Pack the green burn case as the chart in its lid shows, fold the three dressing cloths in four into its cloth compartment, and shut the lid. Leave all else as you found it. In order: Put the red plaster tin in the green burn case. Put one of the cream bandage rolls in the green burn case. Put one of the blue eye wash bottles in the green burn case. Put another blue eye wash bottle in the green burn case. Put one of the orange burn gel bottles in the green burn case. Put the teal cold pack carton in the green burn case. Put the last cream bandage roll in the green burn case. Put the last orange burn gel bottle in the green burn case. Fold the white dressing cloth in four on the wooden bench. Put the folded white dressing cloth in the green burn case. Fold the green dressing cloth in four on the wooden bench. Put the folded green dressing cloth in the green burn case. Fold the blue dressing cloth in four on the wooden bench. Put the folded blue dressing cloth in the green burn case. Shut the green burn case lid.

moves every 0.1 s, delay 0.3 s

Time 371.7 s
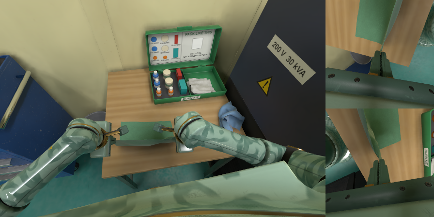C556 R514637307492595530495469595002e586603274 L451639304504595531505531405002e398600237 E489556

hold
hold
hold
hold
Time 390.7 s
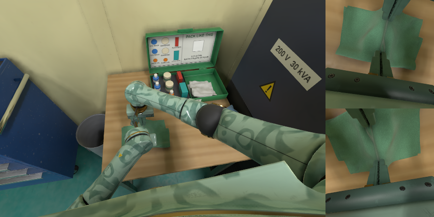C556 R476661334500600493401499490002e534587298 L479659312496593538599500511003e440613232 E489556

R496483501 L495484500500501500500
R495478501500501499500 L494479500
R494475501 L493476500499501500500
R494474502500501500500 L493475500499501500500
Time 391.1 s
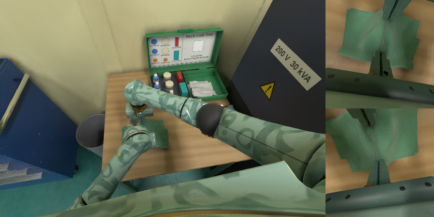C556 R476658334500600493401499490002e534587299 L478657312496593538599500511003e440613232 E489556

R494474502500502500500 L492475500500501501500
R496474502501502500500 L493476501500502501500e503499502
R497474503501503501500 L495476502500504501500
R501474505501506502500 L496475504500506502500
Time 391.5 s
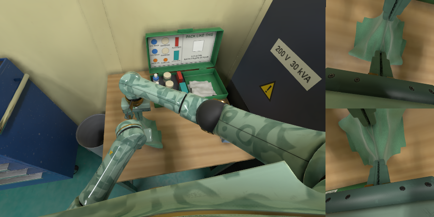C556 R473648335500600493400500491002e534585301 L475647313497593537600499509003e441613231 E489556

R505475506501509502500 L498475506500509503500
R509476507501511503500 L500476509501512504500
R512476508502514504500 L502476511501513505500
R514476509502515505500 L502476512501514505500
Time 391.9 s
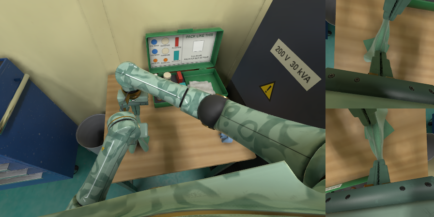C556 R472638336498600494400498496002e535583303 L473637314498592538600501503003e443613233 E489556

R514476509502515505500 L503476512501515505500
R514477509501515505500 L503476511502515505500e499495519
R514476509501515504500 L502476511502514505500
R514476509502515504500 L502476511502514504500
